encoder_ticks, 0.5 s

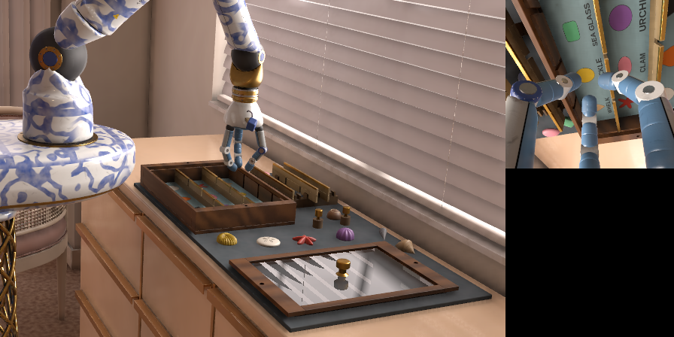R joints 31 42 39 114 -41 39 -101, 480 2 99, 0 0 -100, -71 70 0, 22, tips 0 -19 146, 17 10 146, -17 9 147. Torso joints 540. Base. Camera -344 -1636 614, 45 85 -27, 89 -44 7
2405,2522,2496,3347,1576,2493,901,22,0,-19,146,17,10,146,-17,9,147,540,0,0,2048

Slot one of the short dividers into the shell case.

2282,2519,2352,3261,1723,2486,1368,22,0,-19,147,17,10,146,-17,9,147,540,0,0,2048
